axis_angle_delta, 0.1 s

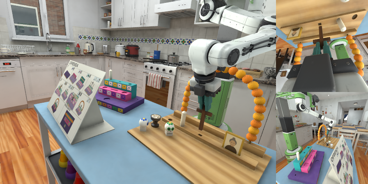R 711 185 156, -37 5 -93, -12 -99 -1, 13. Base. Camera 1300 370 375, -69 -65 -30, -70 71 6

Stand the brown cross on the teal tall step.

position: -0.2 -1.7 4.0; rotation: -0.52 0.76 0.40 0.2; gripper: 0.0
base: 0.0 0.0 0.0
